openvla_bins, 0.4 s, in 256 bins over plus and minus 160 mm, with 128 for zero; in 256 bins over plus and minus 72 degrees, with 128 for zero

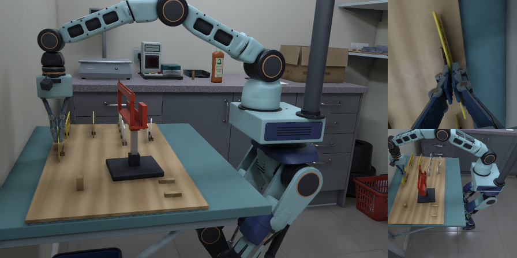R -411 20 1091, -3 97 25, -93 6 -35, 1. Base. Camera 380, 5 -97 -26

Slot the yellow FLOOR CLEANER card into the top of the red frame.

131 95 118 128 118 126 0 128 128 128
